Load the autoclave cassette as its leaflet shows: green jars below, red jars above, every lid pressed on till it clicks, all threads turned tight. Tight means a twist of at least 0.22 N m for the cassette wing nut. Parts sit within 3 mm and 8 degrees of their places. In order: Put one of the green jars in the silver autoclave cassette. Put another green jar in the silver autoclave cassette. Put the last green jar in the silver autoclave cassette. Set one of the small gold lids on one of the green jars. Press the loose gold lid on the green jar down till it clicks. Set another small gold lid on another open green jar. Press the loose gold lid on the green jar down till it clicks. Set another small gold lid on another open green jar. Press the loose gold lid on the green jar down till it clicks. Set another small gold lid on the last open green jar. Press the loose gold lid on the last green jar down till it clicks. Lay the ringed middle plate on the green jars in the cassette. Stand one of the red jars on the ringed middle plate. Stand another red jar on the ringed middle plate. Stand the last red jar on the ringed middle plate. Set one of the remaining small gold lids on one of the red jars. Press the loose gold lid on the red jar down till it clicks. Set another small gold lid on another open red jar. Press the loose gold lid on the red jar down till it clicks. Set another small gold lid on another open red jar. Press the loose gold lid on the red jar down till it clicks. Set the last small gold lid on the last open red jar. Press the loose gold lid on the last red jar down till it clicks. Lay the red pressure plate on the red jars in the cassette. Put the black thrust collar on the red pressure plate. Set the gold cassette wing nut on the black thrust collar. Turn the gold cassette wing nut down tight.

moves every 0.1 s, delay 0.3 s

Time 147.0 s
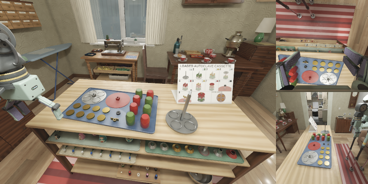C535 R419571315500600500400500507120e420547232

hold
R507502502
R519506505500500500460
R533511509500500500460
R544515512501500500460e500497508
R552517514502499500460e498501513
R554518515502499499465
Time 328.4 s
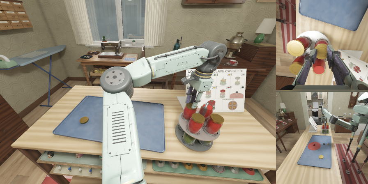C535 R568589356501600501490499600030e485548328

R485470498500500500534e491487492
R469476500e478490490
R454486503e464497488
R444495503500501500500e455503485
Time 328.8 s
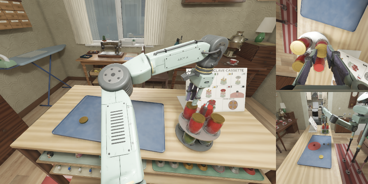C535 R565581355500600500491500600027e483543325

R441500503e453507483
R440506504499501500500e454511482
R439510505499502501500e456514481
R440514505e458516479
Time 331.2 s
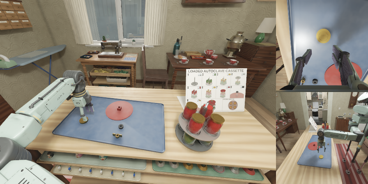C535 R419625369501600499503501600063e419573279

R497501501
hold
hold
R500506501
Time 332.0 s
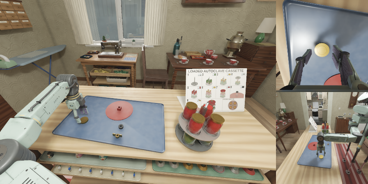C535 R412630370500600500503500600063e418576280

R500507500e500499498
Re499501499
hold
hold
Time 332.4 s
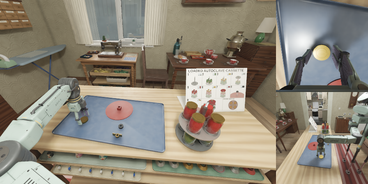C535 R412633370500600500503500600063e418576280

R500502500500501500460
R500500500500501500460
R500499500500500500460
R500499500500500500460
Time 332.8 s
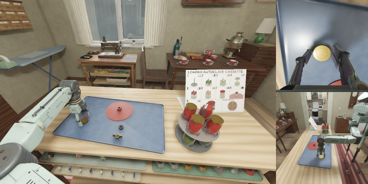C535 R412636370500600500504500600063e418579280

R500500500500500500460
R500500500500500500490
R500500500500500500490
R500500500500500500490
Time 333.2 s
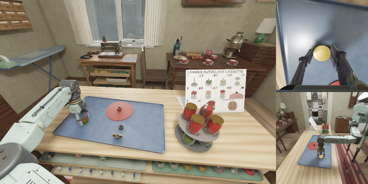C535 R412636370500600500504500600052e418579280

hold
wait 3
R501488500
R503476500
R513468501
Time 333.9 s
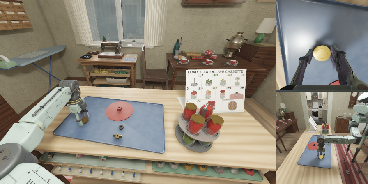C535 R412636370500600500504500600051e418579280

R526466502e503482502
R540469503e505481506
R551469503e506483508
R558473503e507486510
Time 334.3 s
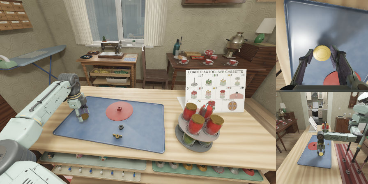C535 R418624370500600500504500600051e419574280

R559476503e509486514
R560478503e511487516
R562479503e513487518
R563480502e515487520
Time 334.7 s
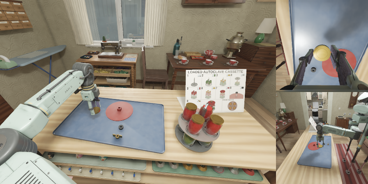C535 R442612372499600500504500600051e422567285

R561482501e517488522
R562483502e520488525
R561484503e523488526
R563484505e528488529
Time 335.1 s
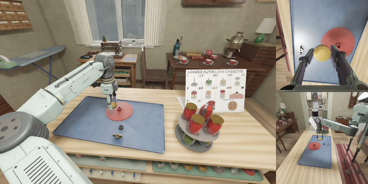C535 R469603372499600500504500600051e429561294

R562485507e531488529
R562485509e536487530
R562486510e539489529
R561487510e542491528
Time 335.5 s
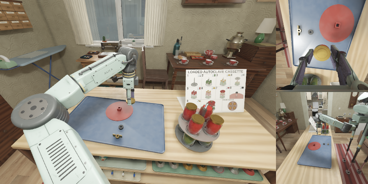C535 R496596375499600500504501600051e441555306

R561487509e544491525
R562486507e546491522
R563487503e547492519
R563488498e547493516
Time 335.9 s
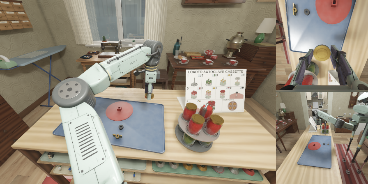C535 R522590379499600499504501600051e459550319

R561489493e544493511
R559490487e542493508
R558491480e540494505
R556493474e536495503
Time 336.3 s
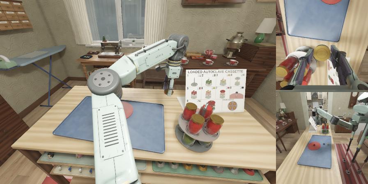C535 R550585378500600499504501600051e480547326

R553495469e533495501
R547496465e528494499
R541497464e524496498
R530498471e517497498
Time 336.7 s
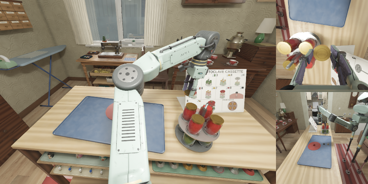C535 R574582368499600500504500600051e497544328

R518500481
R508500490
hold
hold
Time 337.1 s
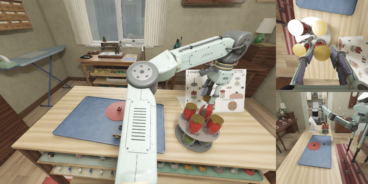C535 R587581355499600500504500600051e505543327

hold
R500508501
R500516501
R500519501
R500517500
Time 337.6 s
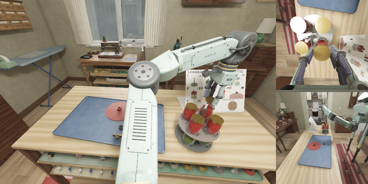C535 R588581354500600500504500600051e505543327

R500513500
R500510500e496501500
R500507500
R500504500
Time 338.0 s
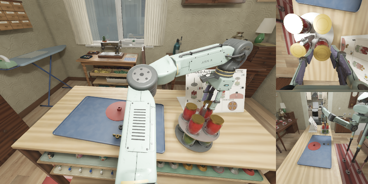C535 R588589355500600500504500600051e504547329

hold
hold
hold
R500500500500500500510
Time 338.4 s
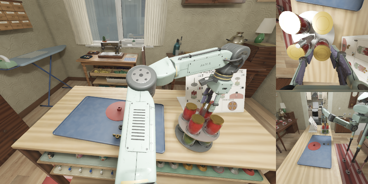C535 R588591355500600500504500600051e503547329

hold
hold
hold
hold
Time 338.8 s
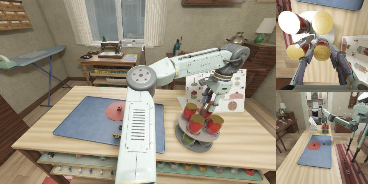C535 R588591355500600500504500600055e503547329

hold
R500498500
R500495500
R500493500
R500494500
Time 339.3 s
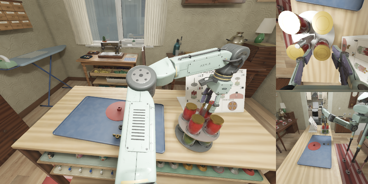C535 R588591355500600500504500600062e503547329

R500496500
R500498500
hold
hold
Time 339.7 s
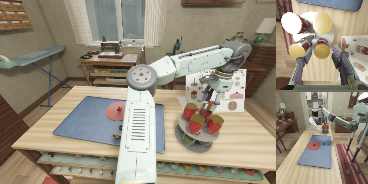C535 R588589355500600500504500600062e504546329

R500500500500500500468
hold
hold
hold
hold
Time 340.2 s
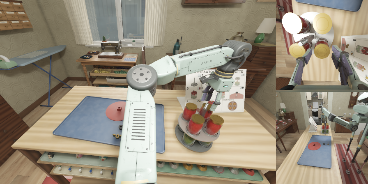C535 R588588355500600500504500600057e504546329

hold
hold
hold
hold
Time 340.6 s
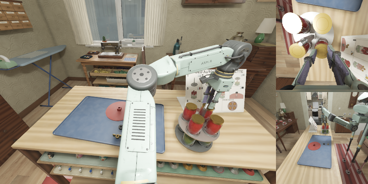C535 R588588355500600500504500600030e504546329

hold
R500503500
R500507500
R500509500
R500511500
R500515501
R500518501
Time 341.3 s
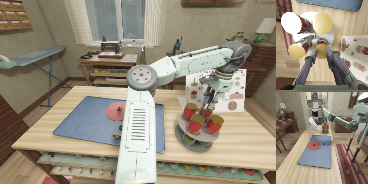C535 R589590355500600500504500600030e504547329

R500518502
hold
hold
R500504501e500498499
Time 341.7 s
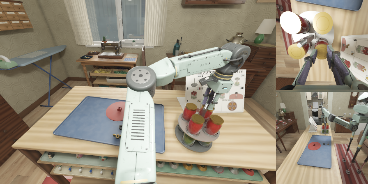C535 R589590355501600501504499600030e504548330

R498489501e501491496
R495475505e501488494
R491467511500500500507
R482475524
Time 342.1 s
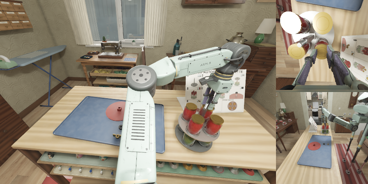C535 R588589355500600500504500600030e503546328

R473488535500500499500
R462498538500501498500e477503502
R455506535500502498500e468505501
R448513529500502497500e457510500
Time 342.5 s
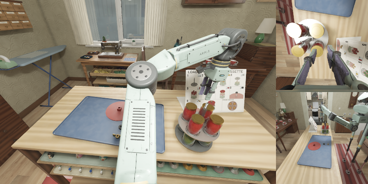C535 R580578364500600500504500600037e502543327

R446518522500502497500e452513498
R443521517500502497500e449515495
R441523513500502497500e448517492
R441525511500502497500e449520489
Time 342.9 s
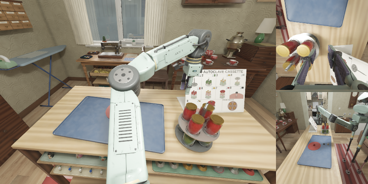C535 R559583377505600499507500600037e485547327

R440526510500502497500e452520487
R442525509499503496500e457519485
R442525510499503496500e461520484
R441526511499502497500e465520483
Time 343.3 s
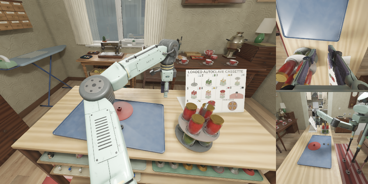C535 R533594382510600499510500600037e463555323

R442525512500502497500e471521486
R443525513500502497500e475520486
R443526513499502497500e480520488
R440528513499502498500e483519489
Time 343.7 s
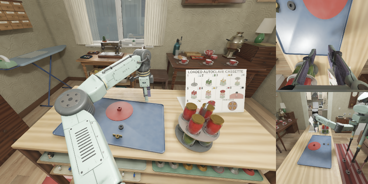C535 R508605387516599498514500599037e447565316

R441528512500502498500e485516489
R445526510e488514491
R451523509e492512494
R461519507500500500500e496508498
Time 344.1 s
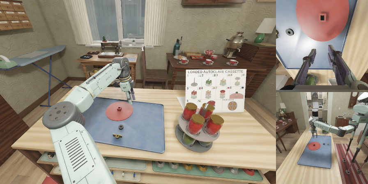C535 R482616392520598496517500599037e440572311

R475512504
R488505502
hold
hold
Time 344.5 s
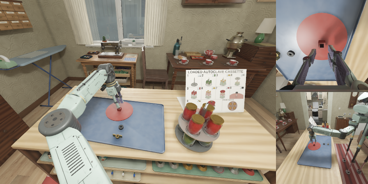C535 R465625395522598496517500598037e437577309

hold
R502508500
R504515499
R504518499
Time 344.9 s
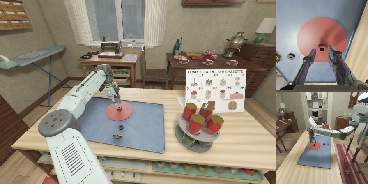C535 R464625395521598496517500598037e437577309

R504515499
R503512499
R501507500
R500503500
